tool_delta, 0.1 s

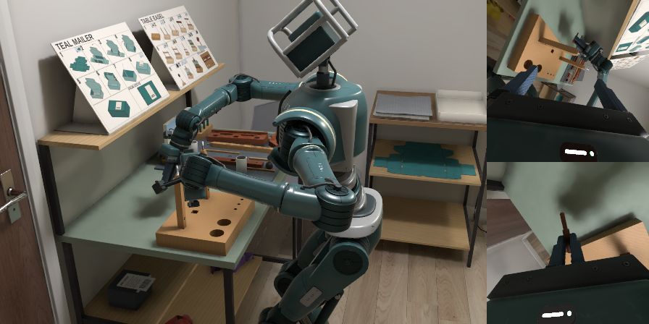R -268 710 1519, -37 91 -18, 58 38 72, 11. L -155 563 1203, -20 49 85, -10 -87 48, 110. Base. Camera 835, -1 39 92, 100 3 0

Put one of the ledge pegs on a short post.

R454472505505500493489 L500500500500500500500
